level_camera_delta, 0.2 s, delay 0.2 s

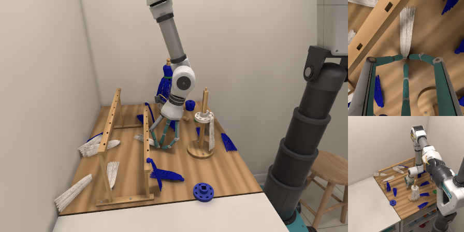R -50 498 643, -29 96 1, 89 27 37, 21, tips 0 -17 199, 15 8 200, -15 8 200. Base. Camera 518, 0 49 87, 100 -1 0

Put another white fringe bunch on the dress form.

R493509500500500500479t500510497i487493496m513492496 B500500500
